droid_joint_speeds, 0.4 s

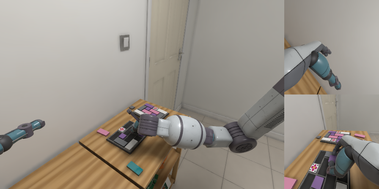R joints 29 8 -22 99 -39 -101 129, 686 -250 40, 58 -16 -80, -27 -96 0, 14, tips 24 33 134, 26 80 136, 9 56 79. L joints 39 22 2 102 63 -50 58, 814 228 383, 36 -93 -9, -93 -37 8, 119, tips 21 13 152, 30 -130 154, 6 -130 154. Torso joints 525. Camera 455 361 596, 27 -85 -46, -95 -31 2

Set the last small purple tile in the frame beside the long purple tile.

[-0.01, -0.01, -0.01, 0.00, -0.01, 0.00, 0.01, 0.91, 0.000, -0.008, 0.003, 0.000, 0.008, 0.004, 0.000, -0.001, 0.006, 0.00, 0.00, 0.00, 0.00, 0.01, 0.00, 0.00, 0.00, 0.000, 0.000, 0.000, 0.000, 0.000, 0.000, 0.000, 0.000, 0.000, 0.000]
